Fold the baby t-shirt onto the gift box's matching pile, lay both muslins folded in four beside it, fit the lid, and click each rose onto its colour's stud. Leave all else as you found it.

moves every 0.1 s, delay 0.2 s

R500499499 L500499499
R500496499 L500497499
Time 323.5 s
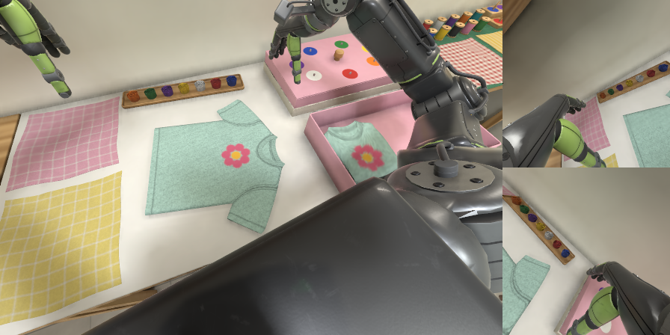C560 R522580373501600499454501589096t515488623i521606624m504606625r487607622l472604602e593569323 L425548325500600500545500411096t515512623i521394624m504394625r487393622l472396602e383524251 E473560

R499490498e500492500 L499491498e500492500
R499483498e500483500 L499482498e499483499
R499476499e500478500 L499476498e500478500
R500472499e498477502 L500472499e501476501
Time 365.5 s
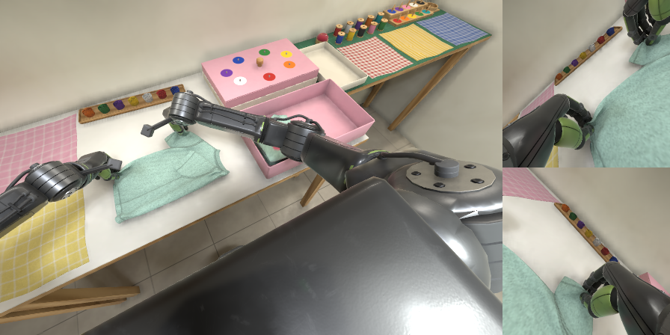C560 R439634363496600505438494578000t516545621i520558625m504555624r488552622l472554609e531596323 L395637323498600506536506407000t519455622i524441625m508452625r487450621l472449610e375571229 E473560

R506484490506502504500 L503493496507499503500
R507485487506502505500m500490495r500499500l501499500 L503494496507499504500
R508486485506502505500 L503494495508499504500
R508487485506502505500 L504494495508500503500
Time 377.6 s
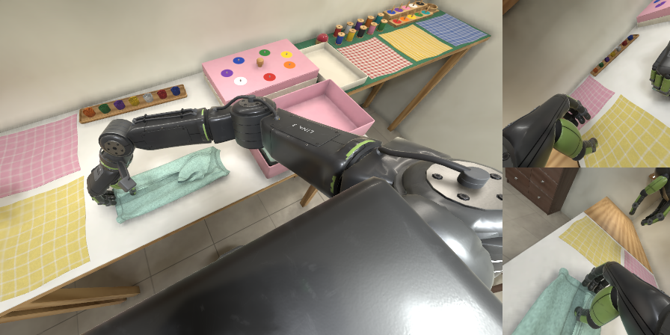C560 R407635305500600500411500454039t515519624i521574626m504574625r487574622l472577609e502577322 L348599283499600509521509403035t515479624i521428626m504428626r487428622l472426610e376548183 E473560

hold
R501499500
R501501500
R501502499
R502503499
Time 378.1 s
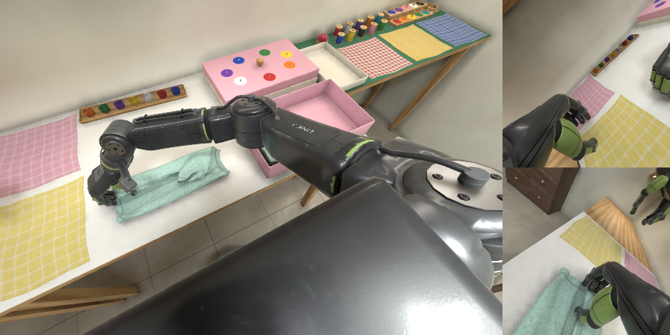C560 R407635305500600500411500454039t515519624i521574626m504574625r487574622l472577609e502577322 L348598283499600509521509403035t515479624i521428626m504428626r487428622l472426610e376549183 E473560

R502503499
R501503500
R501503500
R502503500m501501500
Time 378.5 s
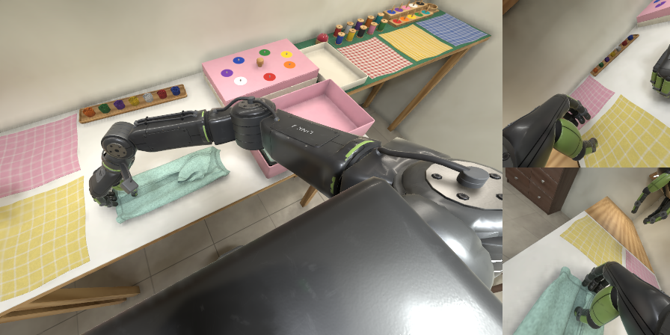C560 R407636304499600500411500454039t515519624i521574626m504574625r487574622l472577609e502578322 L348598283499600509521509403035t515479624i521428626m504428626r487428622l472426610e376549183 E473560

Ri500501500
hold
Rt501505499i500497499m500499500r500494500l500493500
R502503500t501513498i500493499m500497500
Rt502520496i500489498m500495499
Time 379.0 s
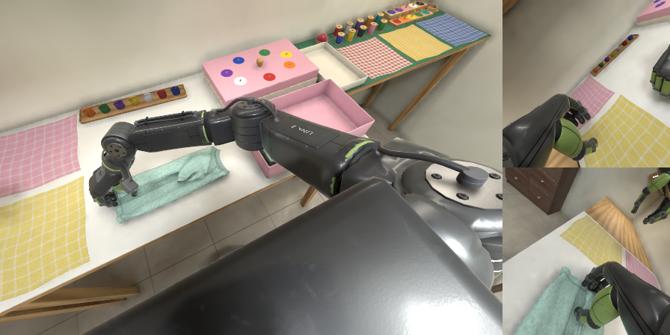C560 R407636305499600500411499454040t515519624i521574625m504574625r488574622l472576609e502578322 L348598284499600509521509403035t515479624i521428626m504428626r487428622l472426610e376549183 E473560

Rt502520495i500489498m500494499r500497499
Rt501515495i499490498m500494499r500496500l500497500
R502502500t500504499i500496500r500495500l500496500
R502502500t499496502i500500501m500498501r500496500l500495500
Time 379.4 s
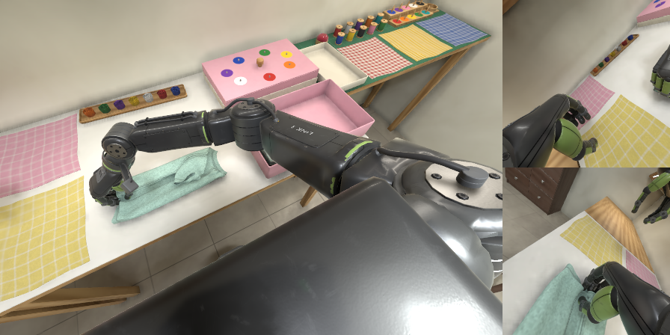C560 R407637305499600500411499454010t517540620i521562623m504567624r488567622l472570609e502578321 L348598284499600509521509403035t515479624i521428626m504428626r487428622l472426610e376549183 E473560

R502503500t499493503r500496500l500496500
Rt499493503i500502501l500497500
Rt499494502r500497500l501498500
Ri500503501m500501501r500499500
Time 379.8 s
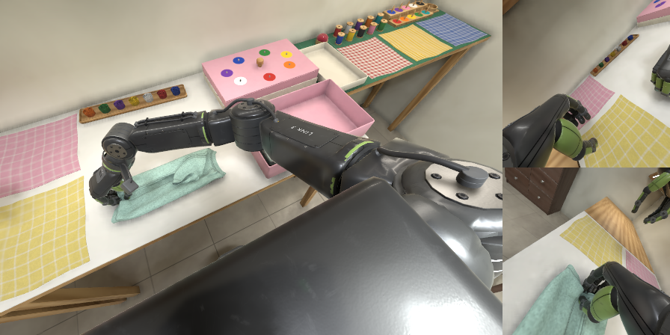C560 R407637305499600500411499454010t516537622i521560623m504564624r488562622l472564609e502579321 L348598283499600509521509403035t515479624i521428626m504428626r487428622l472426610e376549183 E473560

Rt500493502i500505502m500503502r500503500l500503500 L501499500
Rt499491502i500508502m500504501r500507500l500507500
Rt499491502r500507500l500507500
R503503500t500491501i501508501m499504501r500505500l500505500
Rt500492501i501507501m499504501
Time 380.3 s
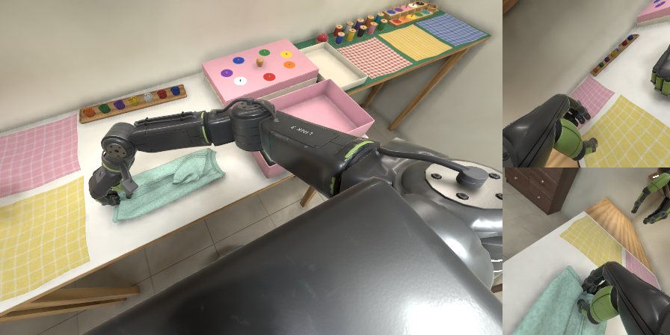C560 R406637305499600500411499454018t515532623i521563624m504565624r487565622l472568609e502579321 L348598284499600509521509403035t515479624i521428626m504428626r487428622l472426610e376549183 E473560

Rt500495501i501504501m499501501r500499500l500499500
Rt500503500i500500501r500494500l500494500
Rt501514497i499494499m501497499
Rt502524493i499489497m501495498
